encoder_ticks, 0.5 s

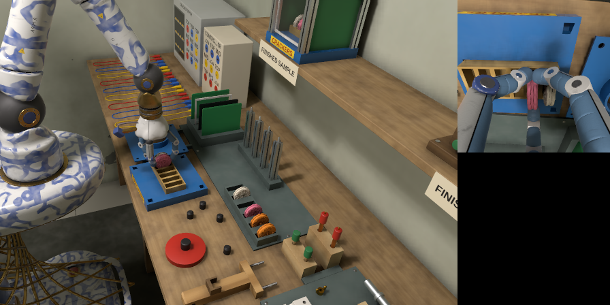R joints -25 16 -32 138 16 29 -84, 362 -28 65, 1 -2 -100, 43 90 -1, 32, tips 0 -9 147, 6 3 146, -49 28 148. Torso joints 471. Base. Camera 168 -888 737, 36 72 -59, 91 -40 7
1762,2229,1682,3616,2228,2378,1090,32,0,-9,147,6,3,146,-49,28,148,471,0,0,2048

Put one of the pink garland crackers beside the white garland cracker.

1781,2249,1702,3620,2253,2355,1067,17,0,-9,147,2,2,144,-45,26,148,471,0,0,2048
